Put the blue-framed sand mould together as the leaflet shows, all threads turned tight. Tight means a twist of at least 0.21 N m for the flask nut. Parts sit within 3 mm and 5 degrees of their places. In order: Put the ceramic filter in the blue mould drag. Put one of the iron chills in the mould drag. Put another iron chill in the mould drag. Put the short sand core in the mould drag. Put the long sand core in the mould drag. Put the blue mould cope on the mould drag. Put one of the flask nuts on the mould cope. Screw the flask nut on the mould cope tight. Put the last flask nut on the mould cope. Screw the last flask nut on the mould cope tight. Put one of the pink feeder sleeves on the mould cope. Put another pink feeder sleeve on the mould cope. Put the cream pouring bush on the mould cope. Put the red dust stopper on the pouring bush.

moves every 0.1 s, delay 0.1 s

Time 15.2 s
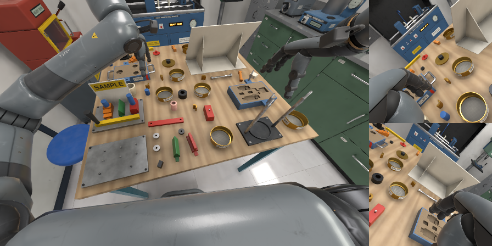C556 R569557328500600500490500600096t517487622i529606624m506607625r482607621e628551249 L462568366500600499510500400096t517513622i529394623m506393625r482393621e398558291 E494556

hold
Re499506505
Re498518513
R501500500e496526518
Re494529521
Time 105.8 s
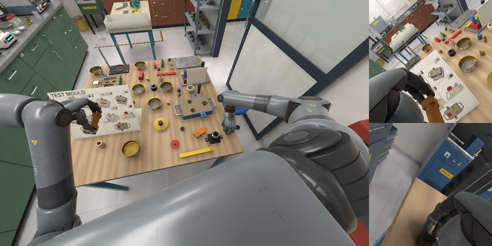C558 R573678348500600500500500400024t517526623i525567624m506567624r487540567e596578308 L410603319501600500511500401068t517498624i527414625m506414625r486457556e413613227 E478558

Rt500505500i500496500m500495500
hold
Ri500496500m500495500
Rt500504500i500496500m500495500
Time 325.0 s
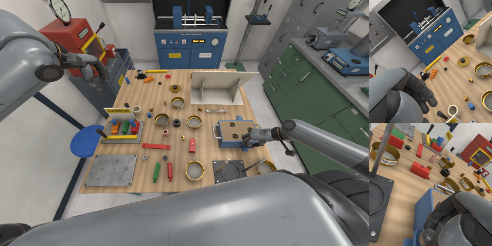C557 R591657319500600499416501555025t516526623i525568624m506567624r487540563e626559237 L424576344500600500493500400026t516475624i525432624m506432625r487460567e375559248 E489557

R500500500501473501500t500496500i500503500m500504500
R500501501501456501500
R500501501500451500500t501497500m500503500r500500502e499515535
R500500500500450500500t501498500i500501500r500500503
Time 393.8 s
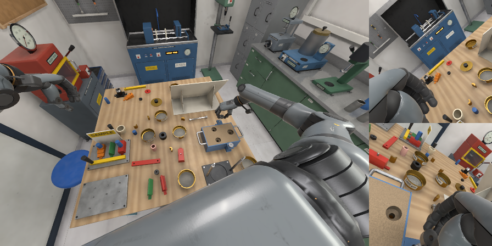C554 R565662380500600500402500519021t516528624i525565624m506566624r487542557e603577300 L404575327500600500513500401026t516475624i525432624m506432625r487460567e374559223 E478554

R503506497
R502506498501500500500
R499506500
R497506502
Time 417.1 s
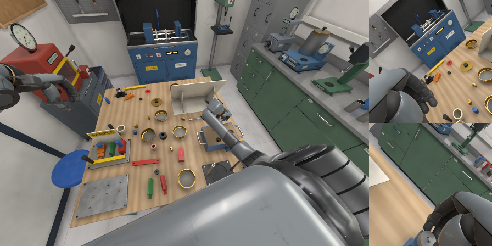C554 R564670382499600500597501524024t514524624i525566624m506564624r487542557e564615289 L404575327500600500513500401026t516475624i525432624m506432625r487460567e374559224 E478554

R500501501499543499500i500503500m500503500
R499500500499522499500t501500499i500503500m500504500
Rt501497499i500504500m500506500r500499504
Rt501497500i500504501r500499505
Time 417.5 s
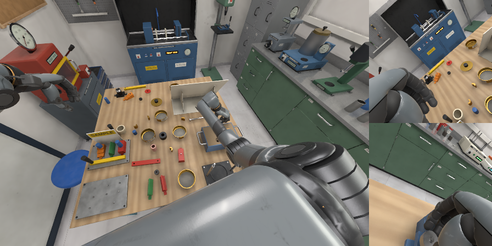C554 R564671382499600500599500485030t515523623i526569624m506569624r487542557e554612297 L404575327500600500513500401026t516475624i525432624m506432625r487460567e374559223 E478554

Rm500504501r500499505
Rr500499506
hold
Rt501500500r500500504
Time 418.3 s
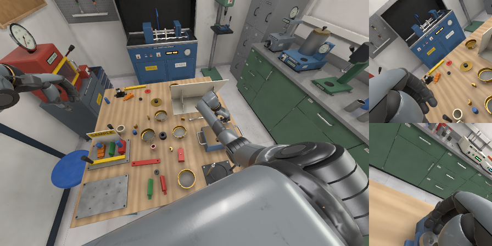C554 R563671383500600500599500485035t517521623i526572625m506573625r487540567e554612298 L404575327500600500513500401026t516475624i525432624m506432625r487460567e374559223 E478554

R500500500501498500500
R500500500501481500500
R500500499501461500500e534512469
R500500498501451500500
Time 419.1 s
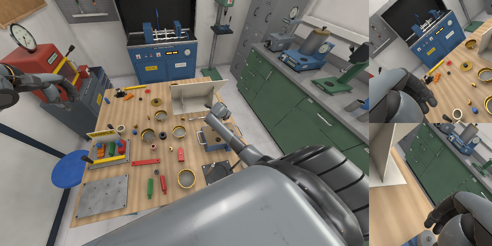C554 R563671382500600500561500579035t517521623i526572625m506573625r487540567e581613278 L404575327500600500512500401026t516475624i525432624m506432625r487460567e374559224 E478554

R498499500500448501500
R499499499500448501500e547466500
R499499499501449501500
R500499500501455501500
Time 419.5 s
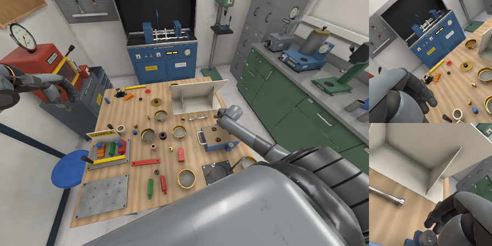C554 R562671381501600500497500600035t517521623i526572625m506573625r487540567e596604276 L404575327500600500512500401026t516475624i525432624m506432625r487460567e374559223 E478554

R500499500501463501500
R499499500500467501500
R500499501500469501500
R503498502500472501500
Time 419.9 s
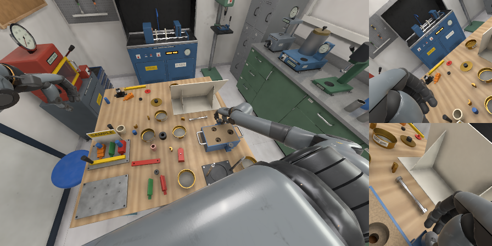C554 R562672381500600500440500580035t517521623i526572625m506573625r487540567e608580290 L404575327500600500513500401026t516475624i525432624m506432625r487460567e374559223 E478554

R503498501500473500500
R500498501500471500500t500502500i500496500m500497500
R500498501500464500500t500505500i499494500m500495500e481522511
R500498501500457501500i499494500m500495500
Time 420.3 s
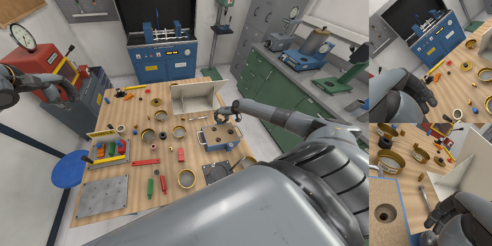C554 R563671381501600500411500545030t517522623i526569625m506570625r487540567e604581297 L404575327500600500513500401026t516475624i525432624m506432625r487460567e374559223 E478554

R500500500500452501500t500504500i500495500m500495500
R499500501501452500500t500503500m500496500
R498499501500482500500t500501500i500498499m500499499
R499499501499523500500t500508498i500495498m500497498r500500498
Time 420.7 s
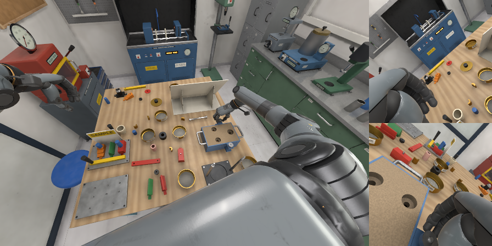C554 R563671381499600501400499492025t517523624i525564625m506565625r487540567e592585306 L404575327500600500513500401026t516475624i525432624m506432625r487460567e374559223 E478554

R500499498498545499500t501516496i499492498m500495498r500500497e535491468
R501498497499548500500t502520495i499492498m500493498r500500497
R499499498500543501500t504518495i499491497r500500497
R498499499500537500500t505517496i499488497m500492497r500500497
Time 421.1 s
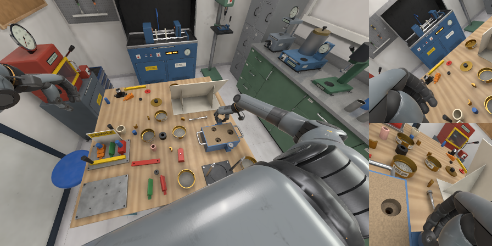C554 R563672381500600500416500554021t515527623i525565625m506565624r487540563e604581295 L404575327500600500512500401026t516475624i525432624m506432625r487460567e373559223 E478554

R497499499500532500500t505515496i499489497r500500497e512496484
R497499499500530501500m500493497r500500497e505514478
R497499499500531501500t504514496i499491497m500495498r500500497
R498499499500533501500t504513497
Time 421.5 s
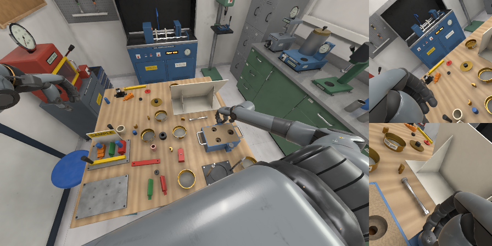C554 R563672381500600499444501583021t515526623i525564625m506563624r487540560e608582289 L404576327500600500513500401026t516475624i525432624m506432625r487460567e374559223 E478554

R498499499501535500500t504512498i499492498m500496499r500501498
R499499499500542500500t504511498
R500499500500550500500
R500500500500553499500i499492498r500501499
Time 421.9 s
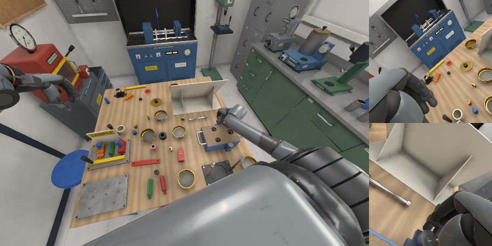C554 R563671381499600499498501600022t516526624i525565625m506564624r487541558e600599277 L404575327500600500513500401026t516475624i525432624m506432625r487460567e374559223 E478554

R500500500500553499500t503509498i499493498m500496499
R500500501499553499500t503508498m500497499r500501499e451524514
R500501501499553499500t502506499i500495499m500498499
R500501501499553499500t500502500i500499500m500499500
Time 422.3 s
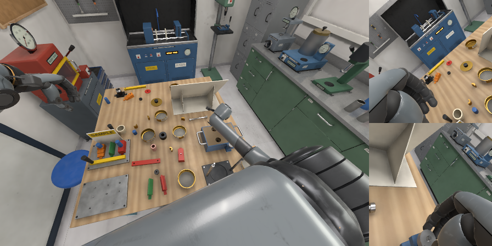C554 R563671382499600500569501572022t517525624i525564625m506563624r486542557e580614277 L404575327500600500513500401026t516475624i525432624m506432625r487460567e374559224 E478554

R500501501499553499500t499501500i500501500m500501500r500499501
R500501501499553499500t500500499i500502500m500502500e455493538
R500501500499545499500t501500500i500503500m500503500
R500500500500509499500t501498500i500503500m500503500
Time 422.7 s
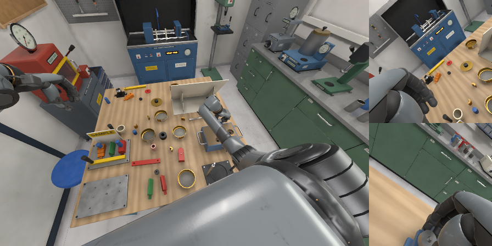C554 R564671382499600500600501497026t517524624i525566625m506565624r487541557e557614294 L404575327500600500513500401026t516475624i525432624m506432625r487460567e374559223 E478554

R500499500500471499500t500495500i501507500m500506500r500500501
R501498499501452499500t500497500m500506500r500499505
R500497498501448500500r500499505e547501465
R499498499501447500500r500499506
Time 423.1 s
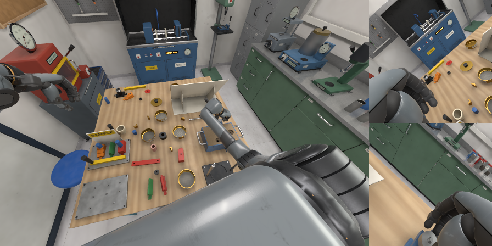C554 R563671382500600500590500543035t517520624i526572625m506572624r487541560e565616286 L404575327500600500513500401026t516475624i525432624m506432625r487460567e374559223 E478554

R498499500501447500500t500501500r500500505
R498500501501448501500e549482481
R499499501501448501500
R499498499501448500500
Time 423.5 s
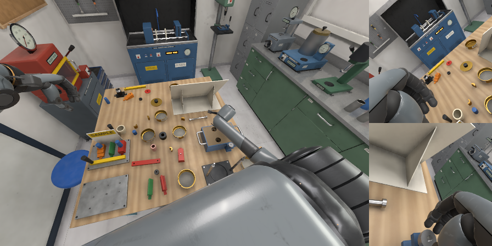C554 R563671381500600500534500594036t517521624i526573625m506573624r487540566e585611275 L404575327500600500512500401026t516475624i525432624m506432625r487460567e374559223 E478554

R499498499501449501500e545456513
R499499499501455501500
R499498501501462501500
R499499501500466501500
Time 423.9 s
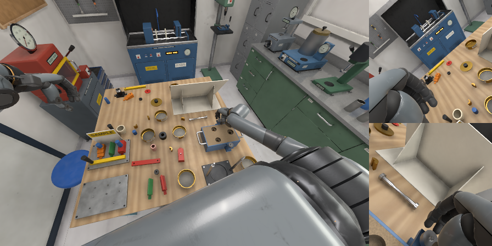C554 R562672381500600500458500591036t517521624i526573625m506573624r487541566e606590283 L404575327500600500513500401026t516475624i525432624m506432625r487460567e374559224 E478554

R501499502500469501500
R503498501500471500500
R502497501501471500500
R501498501501467500500t500505500i499493500m500496501
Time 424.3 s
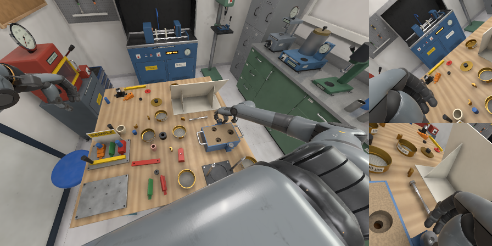C554 R563671381501600500423500564036t517521624i526573625m506573624r487541566e607578294 L404575327500600500513500401026t516475624i525432624m506432625r487460567e374559223 E478554

R500499501500461500500
R500499501500456501500t500505500i499493499m500495500
R499499501500452501500t500504500m500494500
R499499501500459500500t500502499i500497499m500498499
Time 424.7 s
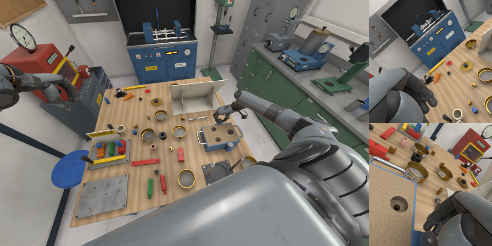C554 R563671381499600501401499514025t517525624i525566625m506568625r487541566e599583300 L404575327500600500513500401026t516475624i525432624m506432625r487460567e374559224 E478554

R499499501500495499500t500509498i500495499m500497498r500500498
R499499501499531499500t501516495i499492498m500495497r500500497e526494478
R500498499499546500500
R500498499500547500500t502517495i499492497m500495498r500500497
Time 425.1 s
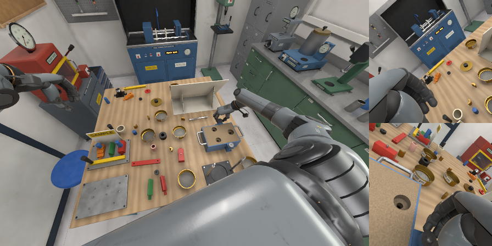C554 R563671381500600500404500530021t516527623i525564624m506565623r487541564e601582299 L404575327500600500512500401026t516475624i525432624m506432625r487460567e374559223 E478554

R499498500500540500500t503516496m500494498r500500497
R499499500500533501500
R498499500500530501500t504515496i499491498r500500497e509498485
R498498500500529500500e504515479
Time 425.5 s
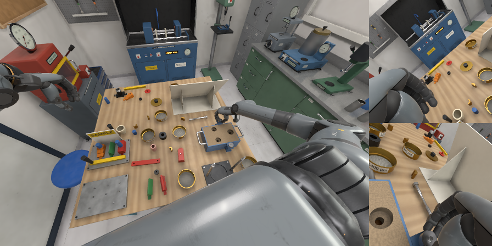C554 R563672381500600499433500574021t516527623i525564624m506565623r487541560e608578292 L404575327500600500513500401026t516475624i525432624m506432625r487460567e374559223 E478554

R498498500500530500500
R499498500501532500500r500501498
R499499500501534500500
R500499500500541499500
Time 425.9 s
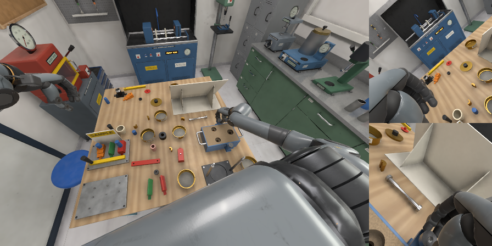C554 R562671381498600500473500596021t516527623i525564624m506566624r487541558e604593280 L404575327500600500512500401026t516475624i525432624m506432625r487460567e373559223 E478554

R501499501499549499500t504515496r500501499
R501499501499553499500
R502500500500553499500
R502500500499553499500e451524513
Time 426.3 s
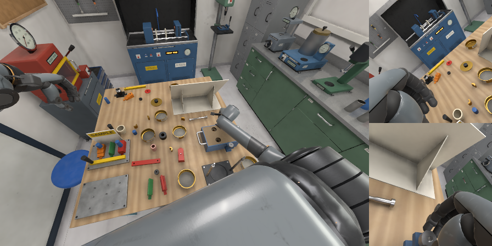C554 R563671382498600500546501589021t518527623i525564625m506565623r486542557e586611275 L404575327500600500513500401026t516475624i525432624m506432625r487460567e374559223 E478554

R502500500498553499500t502511497i499493498m500496498
R501501500498553498500t500504499i500498499m500499499
R501501500498553498500t499500500i500501500m500501500
R501501499498552499500t500499500i500502500m500502501
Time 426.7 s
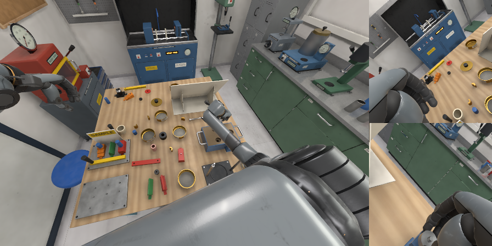C554 R563671382498600501595501531023t517525623i525564624m506566623r486542557e565615287 L404575327500600500513500401026t516475624i525432624m506432625r487460567e374559223 E478554

R501501499498549499500t500499500i500502501m500503501e461488538
R500500499498531499500t501499499i500503500m500503500
R500499499499511499500t501497500i501506500m500505500r500499502
R500500498t500496500i501506500r500499505
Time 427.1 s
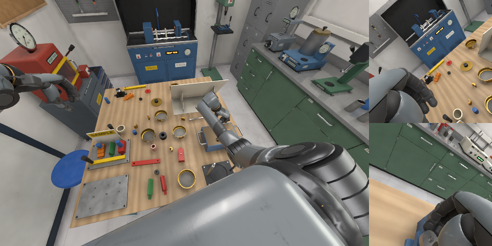C554 R563671382499600501599501485029t517523623i525568625m506569624r487542557e555612296 L404575327500600500513500401026t516475624i525432624m506432625r487460567e374559223 E478554

Rt500497501m500503501r500498506
Rt499499500r500499506
Rr500499505
R500500501500489500500
